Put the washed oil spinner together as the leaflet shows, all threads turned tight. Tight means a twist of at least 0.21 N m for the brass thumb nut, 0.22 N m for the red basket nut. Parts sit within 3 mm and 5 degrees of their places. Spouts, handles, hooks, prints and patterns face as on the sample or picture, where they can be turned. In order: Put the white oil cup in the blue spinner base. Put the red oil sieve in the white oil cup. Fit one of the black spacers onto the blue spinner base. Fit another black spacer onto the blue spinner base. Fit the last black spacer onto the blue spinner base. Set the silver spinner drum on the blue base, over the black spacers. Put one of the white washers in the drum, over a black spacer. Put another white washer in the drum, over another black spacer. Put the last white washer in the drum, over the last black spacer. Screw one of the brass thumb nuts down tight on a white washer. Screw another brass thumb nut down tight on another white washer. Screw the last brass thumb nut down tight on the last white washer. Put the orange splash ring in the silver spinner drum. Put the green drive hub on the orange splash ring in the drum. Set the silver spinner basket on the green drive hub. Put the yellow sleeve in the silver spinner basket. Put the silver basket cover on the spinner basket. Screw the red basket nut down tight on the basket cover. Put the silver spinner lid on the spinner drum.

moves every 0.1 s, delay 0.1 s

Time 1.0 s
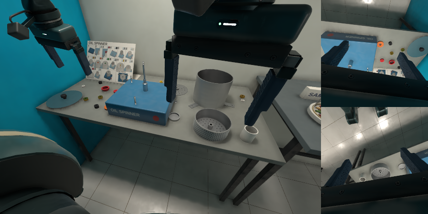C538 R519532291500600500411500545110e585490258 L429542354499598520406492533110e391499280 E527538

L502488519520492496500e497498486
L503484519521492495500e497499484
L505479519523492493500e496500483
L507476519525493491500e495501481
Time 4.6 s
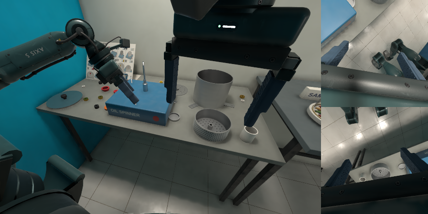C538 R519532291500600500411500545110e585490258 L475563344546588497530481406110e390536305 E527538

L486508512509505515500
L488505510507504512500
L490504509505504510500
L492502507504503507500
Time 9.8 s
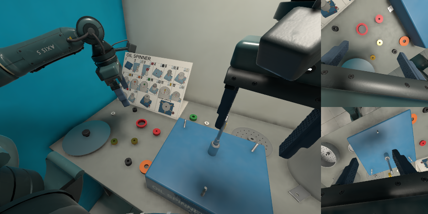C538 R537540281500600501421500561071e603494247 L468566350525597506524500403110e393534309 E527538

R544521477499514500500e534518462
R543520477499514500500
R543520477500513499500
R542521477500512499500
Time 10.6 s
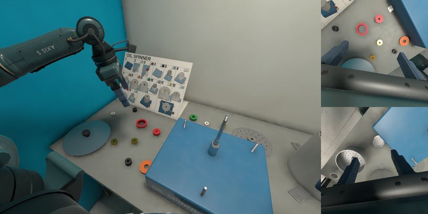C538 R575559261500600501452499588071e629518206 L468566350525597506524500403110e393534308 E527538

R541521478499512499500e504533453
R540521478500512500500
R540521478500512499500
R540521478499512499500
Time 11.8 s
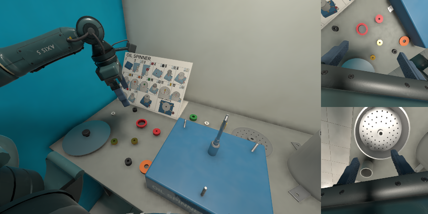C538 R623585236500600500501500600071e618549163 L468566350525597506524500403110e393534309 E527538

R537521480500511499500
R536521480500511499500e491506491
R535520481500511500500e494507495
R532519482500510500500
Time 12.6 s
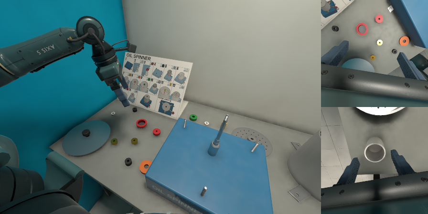C538 R649601221500600500528500596071e612553157 L468566350525597506524500403110e393534309 E527538

hold
hold
R499504501
R498508502
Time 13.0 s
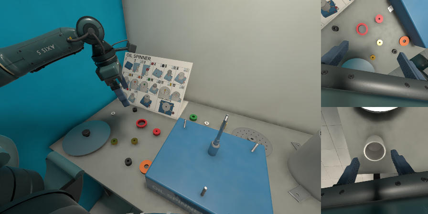C538 R650602221500600500529500596071e612553157 L468566350525597506524500403110e393534309 E527538

R498513502
R498516502500501500500
R499516501
R500515500500500500500
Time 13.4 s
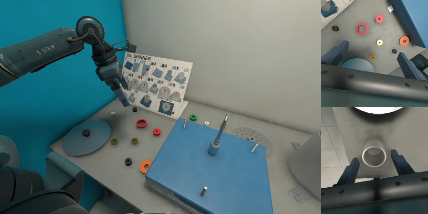C538 R649608222500600500530500596071e612552157 L468566350525597506524500403110e393534309 E527538

R500512500
R500509500e499502499
R500505500e499505500
Re500503501
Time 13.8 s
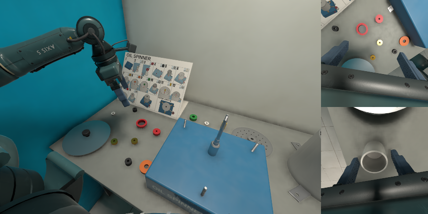C538 R649612222500600500529500596071e612553157 L468566350525597506524500403110e393534309 E527538

hold
R500500500500500500477
hold
hold
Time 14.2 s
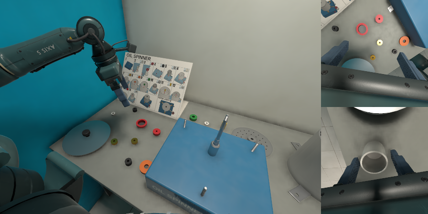C538 R649612222500600500529500596065e612553157 L468566350525597506524500403110e393534309 E527538

hold
hold
hold
R500500500500500500495
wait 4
R500493500 L501505502500502499500
R500485500 L502511505500504498464
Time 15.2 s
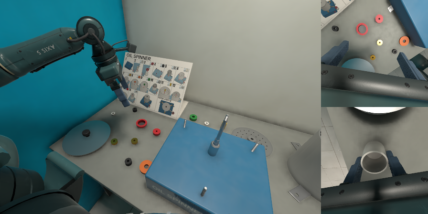C538 R649612222500600500529500596052e612553157 L468566350525597506524500403110e393534309 E527538

R500471500 L503521509500508496500
R499459501 L505529512501511495500
R494452505e504500504 L507536514500513494500
R487452510e507496507 L507540516500514493500
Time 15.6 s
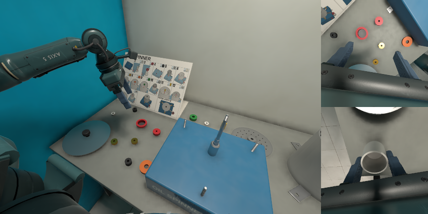C538 R649598222500600500529500596052e613552157 L470576354531595503511499401082e393537309 E527538

R475465519e509490508 L507541516500514493500
R462481527 L507541515501514493500
R456493532 L506540514500514493500
R455497534 L506538514500513493500
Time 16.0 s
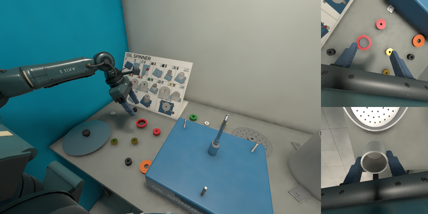C538 R639586229501600500529500596052e616549160 L473591359540592496493498400074e395539311 E527538

R455500533 L505536513500511494500
R454500533501500501500 L505532510500510495500
R454500534 L504524507500508497500
R455499534 L502515505500505498500
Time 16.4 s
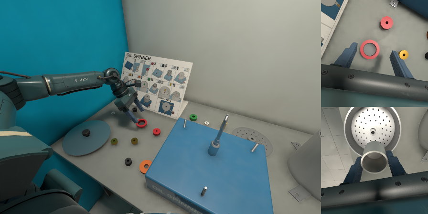C538 R617585244501600499529500596052e624542173 L475608365547587486474499403074e402544317 E527538

R454499534 L501507503
R454500534e516478549
R455502533e512476554
R458506531e507478555
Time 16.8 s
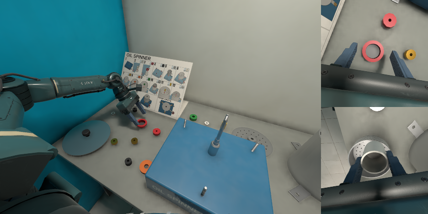C538 R598585258501600499529501596052e631533194 L476611366548586485471499404074e403545318 E527538

R463516527501500501500
R469527523
R480534515
R489537509
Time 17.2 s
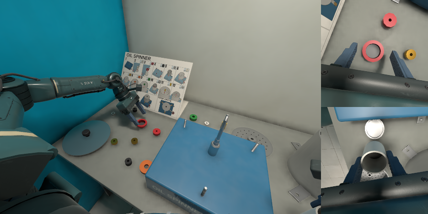C538 R584593268501600499529500596052e632531213 L476610366548587485471499404074e403545318 E527538

R496530504
R499521501
R500510500
hold
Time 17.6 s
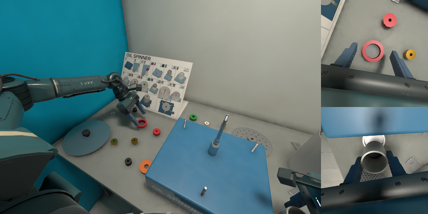C538 R582603270500600500529500596052e632534216 L476610366548587485471499404074e403545318 E527538

hold
hold
R496503502
R492507504
R490510505
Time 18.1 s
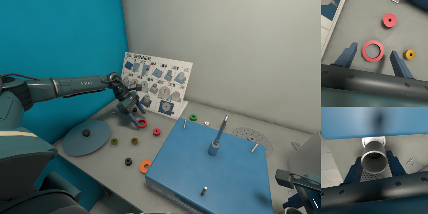C538 R581604270500600500529500596052e632535217 L476610366548587485471499404074e403545318 E527538

R491509505
R494505503
hold
hold
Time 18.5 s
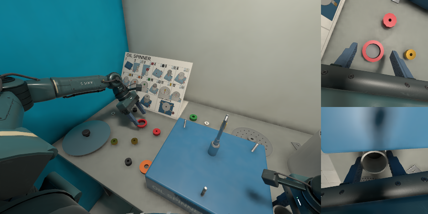C538 R578608272501600500530500596052e631536222 L476610366548587485471499404074e403545318 E527538

hold
R500500500
R500501500
R500502499
R500504499
R500505500e500500501
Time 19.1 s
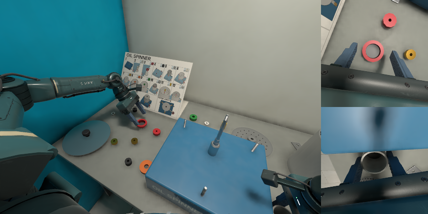C538 R578608272501600500529500596052e631536222 L476610366548587485471499404074e403545318 E527538

R500506500e500499502 Le500496501
R500505500
R500506500
R500505500
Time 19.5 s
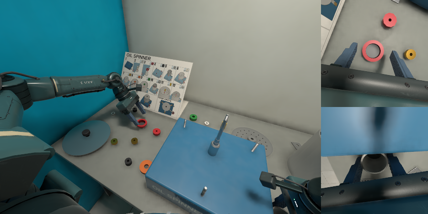C538 R578611272501600500529500596052e631536223 L476610366548587485471499404074e403544318 E527538

R500500500
hold
hold
L500499500
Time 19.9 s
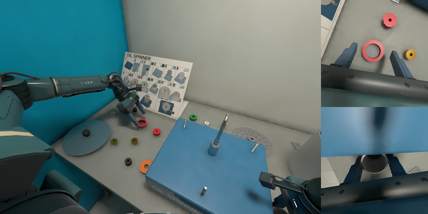C538 R578611272501600500529500596052e631536223 L476610366548587485471499404074e403544318 E527538

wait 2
E494500
E473500
E442500
E414500
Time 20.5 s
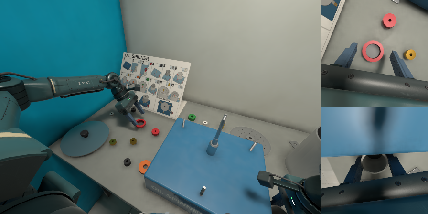C538 R577611274501600500527500596052e631536227 L472610365548587486474499403074e400544316 E526538

E401500
E410501
E439501
hold
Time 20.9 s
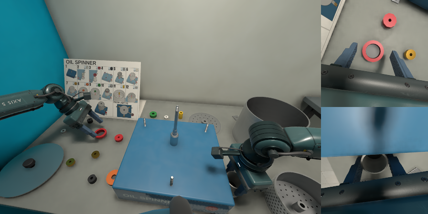C538 R555611298501600500490500600052e623536274 L425610345550587505511499401074e376544273 E504538

hold
hold
hold
hold
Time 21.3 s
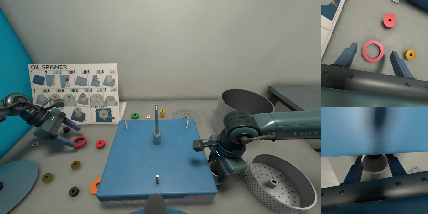C538 R547611304501600500479500598052e617536287 L412610336549587510522499402074e371544259 E498538

hold
R500500500500500500513 L500504500
L500509500
L501515500
L501517500
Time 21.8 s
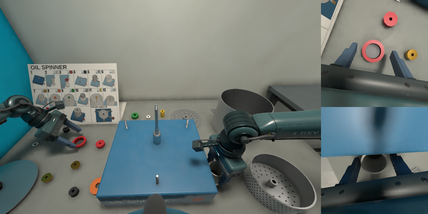C538 R547611304501600500479500598065e617536287 L412614336549587510522499402074e372545260 E498538

L500516500
L500511501
L500506500
L500502500
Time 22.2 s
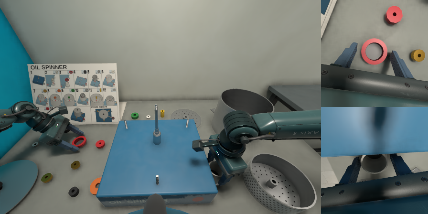C538 R547611304501600500479500598065e617536287 L412618336549586510522499402074e372546261 E498538

hold
L500500500500500500476
hold
hold
hold
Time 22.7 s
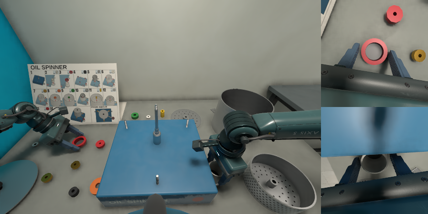C538 R547611304501600500479500598065e617536287 L412619336549586510522499402061e372547261 E498538

hold
hold
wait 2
R500494500 L500493500
R500486500 L500485500
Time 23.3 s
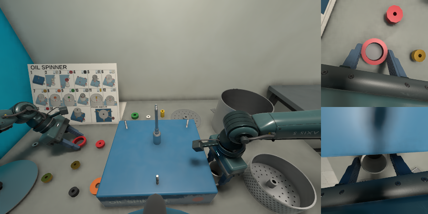C538 R547610303501600500479500598065e617536287 L412619336549586510522499402055e372547261 E498538

R500474503500504501500 L500470500
R499465509500509502500 L500459499
R497466524500514503500 L501449499
R496473539500518504500 L504447498
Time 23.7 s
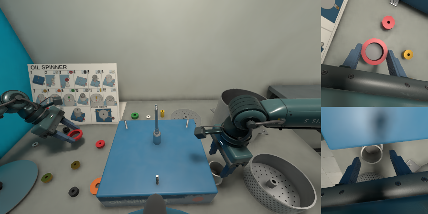C538 R547599306499600500488499599065e618533285 L412605336549587510522499402055e371544259 E498538

R495478547501520505500e490490509 L515451494
R495478549501520505500e488489511 L526458487
R496478550502520505500 L538471480
R498478550502521505500 L545485477e499492495
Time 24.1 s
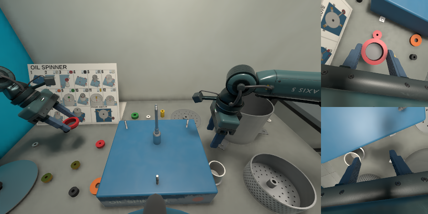C538 R544588329491600503520499598065e613528289 L422584331548587510522500402055e370538255 E498538

R502478549502521505500 L549494476
R506477548502522504500 L550496475
R512477547503522504500 L551498475
R517477546504522504500 L551498475
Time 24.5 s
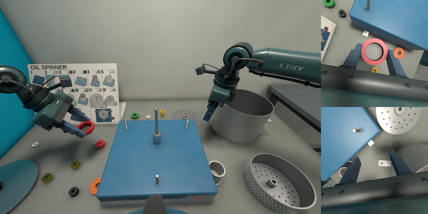C538 R547578349486599509550499587065e609526293 L443582321548587510522500402055e370536256 E498538

R524477542504522504500 L551498476
R528477540504521504500 L551497477
R532477537504521504500e497492500 L551497479e515489529
R535478535504520503500 L552497481
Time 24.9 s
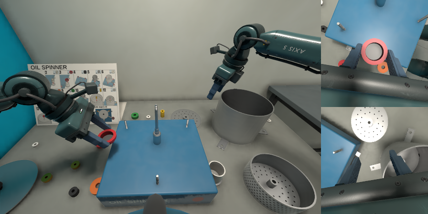C538 R556569364485597518572499570065e607524294 L462581313548587510522500402055e373535263 E498538

R537478533504520502500 L553498484
R538479533504520502500 L555498486
R535481530504518503500 L555498489e537485542
R531484526504516502500 L555497490
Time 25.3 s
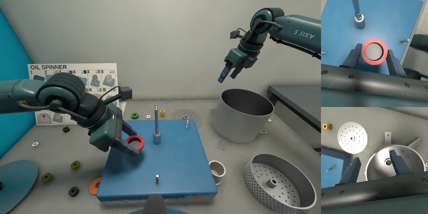C538 R571560378487595527589499546065e605521295 L485580306548587510522500402055e384530279 E498538

R521493518503513501500 L555497493
R512502510502509501500 L555497496
R505505504502505500500 L556497498
L556498498e556491524
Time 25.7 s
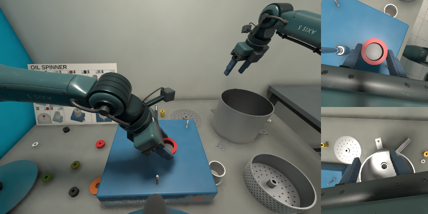C538 R579558385490594532595500530065e603521297 L508579304548587511522500402055e404524295 E498538

L556498498e557491519
L555498499e556494514
L554500499e554498510
L553504499e554501506
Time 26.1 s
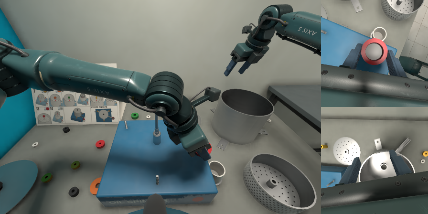C538 R579558385490594533596499529065e603521296 L531579304548587511522500402055e428521304 E498538

L546514500
L537525500
L524534501
L514536501
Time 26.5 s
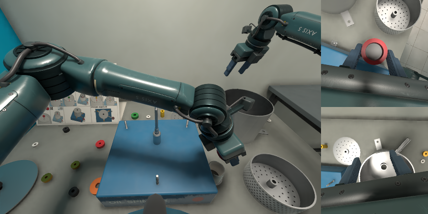C538 R579558385490594533596499529065e603521296 L550586303548587511522500402055e448524307 E498538

L505530501
L501521501
L499511501
hold
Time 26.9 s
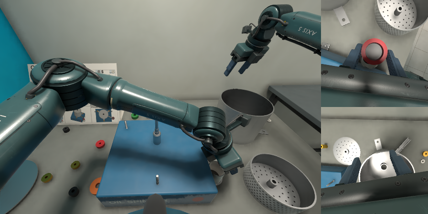C538 R579558385490594533596499530065e603521296 L552598303548587511522500402055e453531307 E498538

L499500500
hold
L499501500
L495504499
L490507499
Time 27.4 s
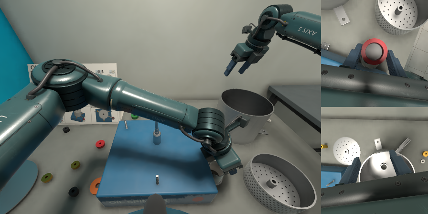C538 R579558385490594533596499530065e603521296 L552598303548587511522500402055e453531307 E498538

L487508499
L487508498
L492506499
hold
